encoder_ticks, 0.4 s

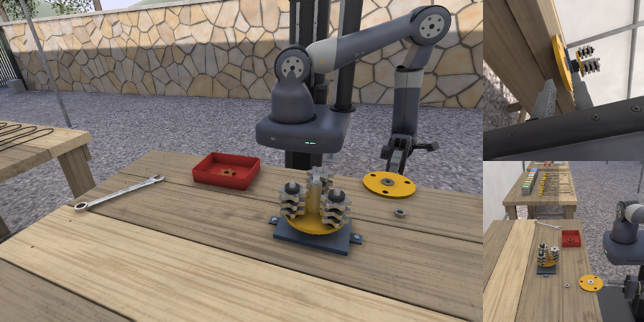R joints -103 81 93 -68 92 84, 198 320 824, 99 -16 0, 0 0 100, 25. Torso joints 519. Base. Camera 947 231 1210, -80 -39 -46, -41 91 -7
878,2967,3101,1275,3098,3005,25,519,0,0,2048

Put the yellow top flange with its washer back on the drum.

944,2965,3127,1209,3084,3025,25,519,0,0,2048
